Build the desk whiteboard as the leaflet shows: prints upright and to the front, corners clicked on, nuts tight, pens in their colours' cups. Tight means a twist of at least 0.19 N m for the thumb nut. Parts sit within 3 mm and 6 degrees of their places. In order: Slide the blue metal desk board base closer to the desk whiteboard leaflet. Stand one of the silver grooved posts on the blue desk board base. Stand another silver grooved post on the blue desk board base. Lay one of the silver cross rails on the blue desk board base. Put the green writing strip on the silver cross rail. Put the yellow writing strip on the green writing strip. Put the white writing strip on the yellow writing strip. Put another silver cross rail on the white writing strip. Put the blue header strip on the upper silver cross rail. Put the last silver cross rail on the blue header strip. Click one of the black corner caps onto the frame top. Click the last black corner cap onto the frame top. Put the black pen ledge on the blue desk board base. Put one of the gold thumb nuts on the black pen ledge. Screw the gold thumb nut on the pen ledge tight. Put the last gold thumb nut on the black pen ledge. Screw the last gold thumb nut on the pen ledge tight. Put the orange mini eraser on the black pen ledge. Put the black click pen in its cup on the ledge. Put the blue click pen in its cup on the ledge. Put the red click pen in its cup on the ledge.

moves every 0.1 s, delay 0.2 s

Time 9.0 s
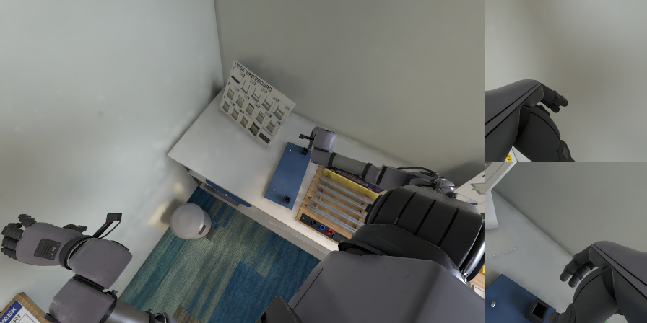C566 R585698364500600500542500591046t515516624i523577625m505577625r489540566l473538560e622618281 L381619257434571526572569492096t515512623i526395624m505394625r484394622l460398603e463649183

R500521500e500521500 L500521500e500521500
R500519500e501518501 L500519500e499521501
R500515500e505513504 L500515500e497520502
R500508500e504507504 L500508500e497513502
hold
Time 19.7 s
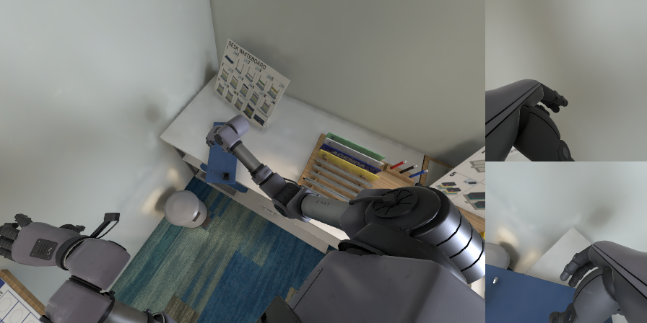C566 R470689351503600499408503539046t515517624i523578626m505578625r489540566l473537559e537645280 L381618257434571526572569491096t515512623i526395624m505394625r484394622l460398603e462650184

hold
hold
hold
hold
hold
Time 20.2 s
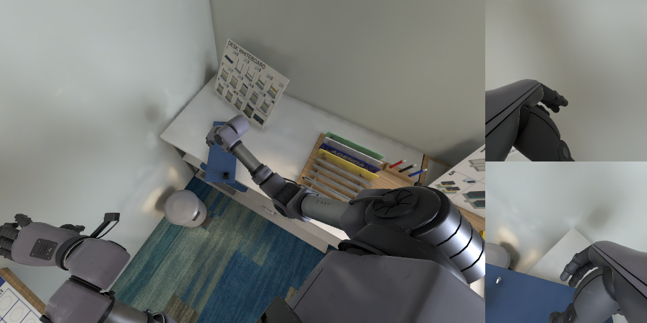C566 R470688352503600499408503539046t515517624i523578626m505578625r489540566l473537559e537645279 L381617257434571526572569492096t515512623i526395624m505394625r484394622l460398603e462650184

R503504487500496500500
R507509474500491500500
R510514462500487501500
R512515456500485501500
R512513459500486501500
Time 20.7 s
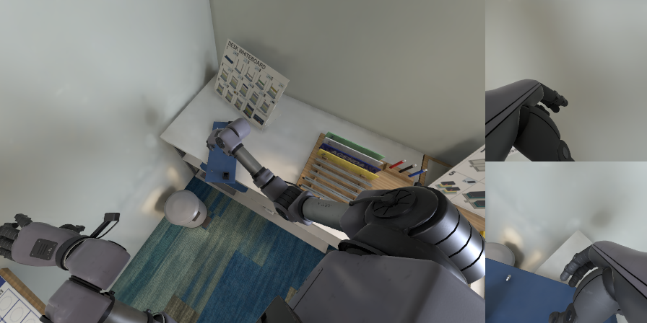C566 R471690347503600499406503533046t515517624i523578626m505578625r489540566l473537559e539647276 L381617257434571526572569492096t515512623i526395624m505394625r484394622l460398603e462650184

R510509465500488501500
R510507470500490501500
R509507473500491501500
R506505484
R502501494500498500500
